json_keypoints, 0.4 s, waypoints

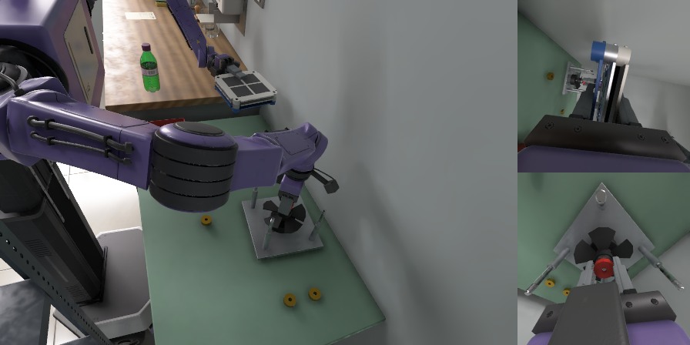R 558 -243 103, 0 0 -100, 60 80 0, 34. L 530 210 203, 44 -90 -1, 1 0 100, 36. Base. Camera 287 -655 696, 27 64 -71, 96 -27 13
{"right": {"points": [557.9, -242.3, 222.9, 541.6, -264.5, 103.0, 573.8, -221.1, 102.8]}, "left": {"points": [476.7, 317.7, 203.5, 529.8, 209.9, 230.5, 529.4, 210.1, 174.7]}, "base": [0.0, 0.0, 0.000]}

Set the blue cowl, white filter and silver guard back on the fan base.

{"right": {"points": [557.0, -244.4, 223.7, 546.2, -243.7, 103.8, 566.6, -245.1, 103.7]}, "left": {"points": [475.8, 317.3, 204.1, 528.8, 209.6, 213.9, 528.7, 209.6, 193.9]}}
